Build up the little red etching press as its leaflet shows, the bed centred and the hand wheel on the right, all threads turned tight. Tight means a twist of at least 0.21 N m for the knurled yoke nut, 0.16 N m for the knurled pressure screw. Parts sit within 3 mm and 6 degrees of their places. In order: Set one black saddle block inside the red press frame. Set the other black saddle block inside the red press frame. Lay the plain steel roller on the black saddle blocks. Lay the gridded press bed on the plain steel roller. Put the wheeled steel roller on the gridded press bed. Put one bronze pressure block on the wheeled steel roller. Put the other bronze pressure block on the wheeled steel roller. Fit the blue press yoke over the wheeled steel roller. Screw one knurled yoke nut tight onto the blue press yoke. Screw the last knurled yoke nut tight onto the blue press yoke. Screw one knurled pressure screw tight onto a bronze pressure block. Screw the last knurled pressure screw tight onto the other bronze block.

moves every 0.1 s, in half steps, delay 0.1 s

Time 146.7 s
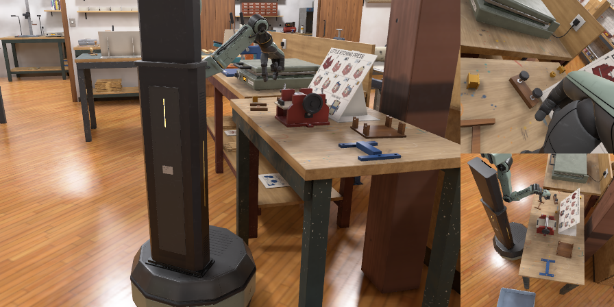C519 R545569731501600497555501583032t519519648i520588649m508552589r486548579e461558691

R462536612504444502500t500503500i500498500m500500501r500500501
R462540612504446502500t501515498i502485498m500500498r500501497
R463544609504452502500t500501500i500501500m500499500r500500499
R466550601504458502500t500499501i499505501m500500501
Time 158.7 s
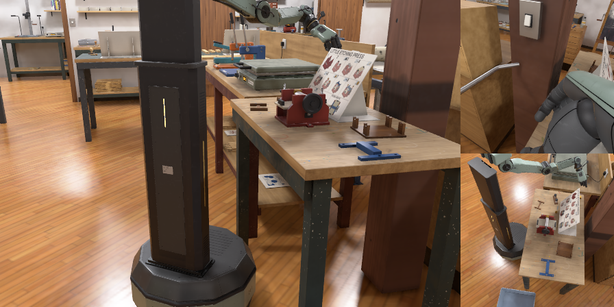C519 R638547798546587519537500407029t519523649i519589650m508552589r486548579e533497756

R500524500e499534498
R500536500e499542498
R500544500e499544498
R500552500e499546498
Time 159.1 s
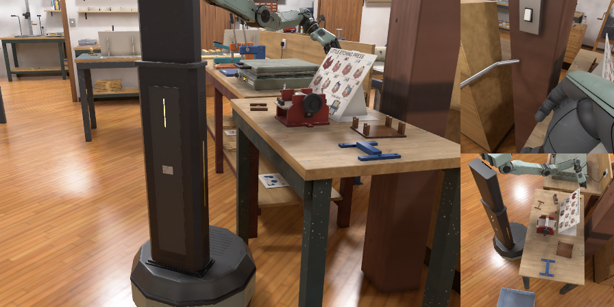C519 R638553798546587519537500407029t519523649i519589650m508552589r486548579e533505756

R500556500e500544500
R500552500e500544500
R498544501e499546498
R498544501e499546498
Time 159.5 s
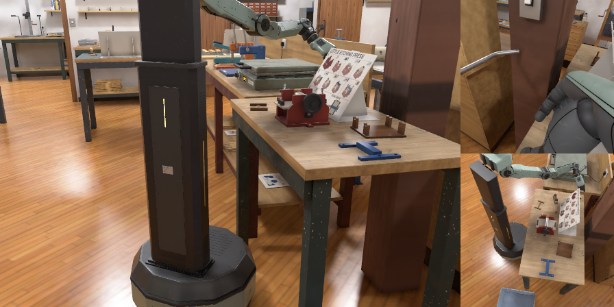C519 R638565798546587519537500407029t519523649i519589650m508552589r486548579e533515756

R500544500e500546500
R500542500e500546500
R500544500e500544500
R500546500e500546500
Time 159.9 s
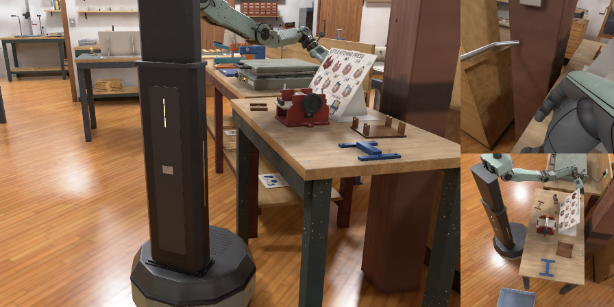C519 R638575798546587519537500407029t519523649i519589650m508552589r486548579e533525756

R500544500e499546498
R500544500e499546498
R500542500e499546498
R500544500e500546500
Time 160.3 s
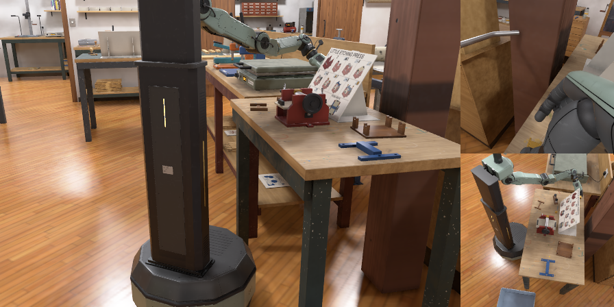C519 R638585798546587519537500407029t519523649i519589650m508552589r486548579e533535756

R500546500e500546500
R500542500e499546498
R500532500e499546498
R500520500e497532497
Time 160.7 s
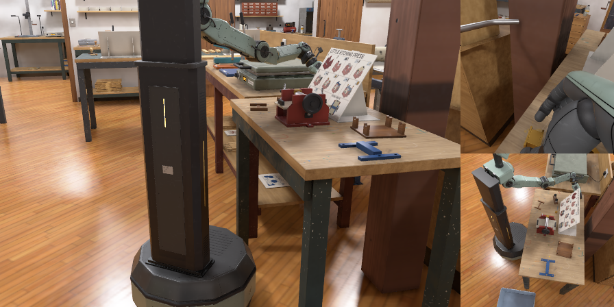C519 R638594798546587519537500407029t519523649i519589650m508552589r486548579e533545756

R500510500e497514497
hold
hold
R499502498499500498500
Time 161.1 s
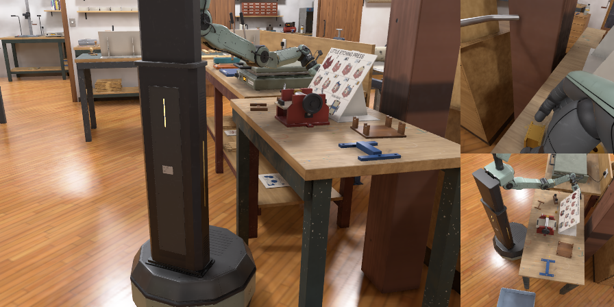C519 R638596798546587519537500407029t519523649i519589650m508552589r486548579e533547756

R497504497
R496502498
hold
hold
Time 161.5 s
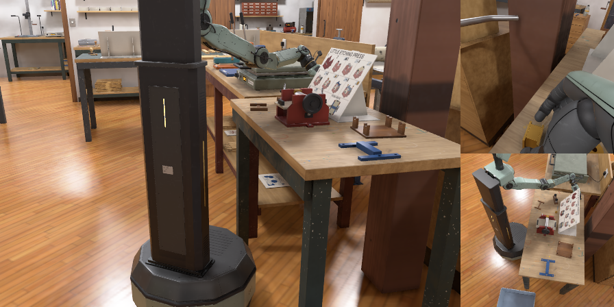C519 R637596797546587518537500407029t519523649i519589650m508552589r486548579e533548755

hold
Rt500504500i500496500
Rt500505500i500494500
Rt500505500i501494500
Rt500504500i501494500
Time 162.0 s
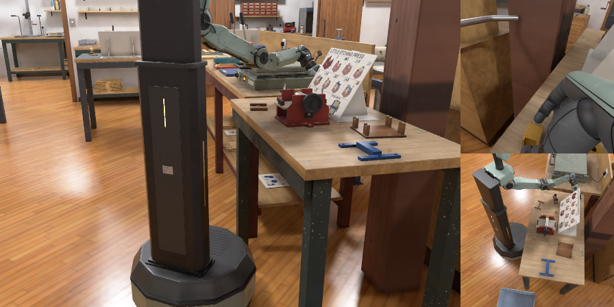C519 R637596797546587518537500407022t519528649i520584650m508552589r486548579e533548755

Rt500504500i501494500
Rt500504500i500494500
Rt500504500i500494500
Rt500504500i501494500
